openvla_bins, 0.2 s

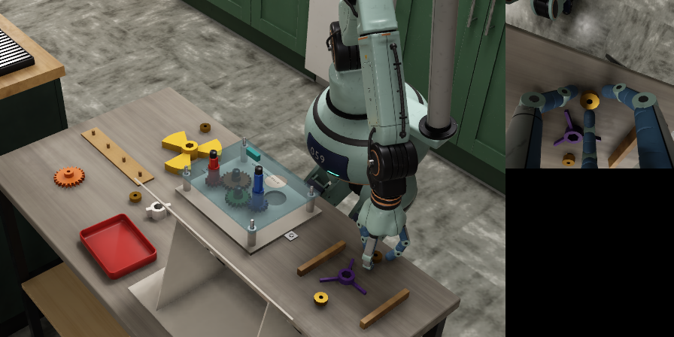R 256 178 1555, -2 77 63, 50 56 -67, 41, tips 0 -28 147, 24 14 146, -26 14 147. Base. Camera 1115, 2 -78 -63

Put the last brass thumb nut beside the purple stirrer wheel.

127 115 118 128 136 135 101 128 118 128 136 133 128 120 133 127 128 128 128
